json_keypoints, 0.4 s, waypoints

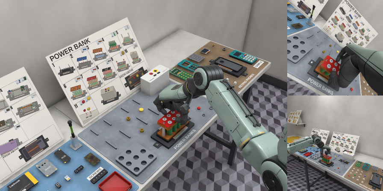R 527 -56 902, 0 -5 -100, 99 17 -1, 24, tips 22 25 129, 23 86 130, 8 53 84, -13 49 74. Base. Camera -53 497 1665, 62 -46 -64, -62 -79 -3
{"arm": {"points": [527.2, -50.7, 1022.1, 505.5, -60.1, 902.4, 549.3, -52.6, 902.1], "thumb": [22.2, 25.5, 129.2], "index": [22.8, 85.7, 130.2], "middle": [7.8, 52.5, 83.9], "ring": [-13.3, 49.2, 74.2]}, "base": [0.0, 0.0, 0.000]}

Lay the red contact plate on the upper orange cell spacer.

{"arm": {"points": [527.2, -51.1, 1026.5, 503.8, -60.4, 906.8, 550.6, -52.4, 906.4], "thumb": [22.2, 23.4, 129.3], "index": [22.8, 87.8, 130.3], "middle": [7.8, 52.5, 84.6], "ring": [-13.4, 49.2, 74.2]}}
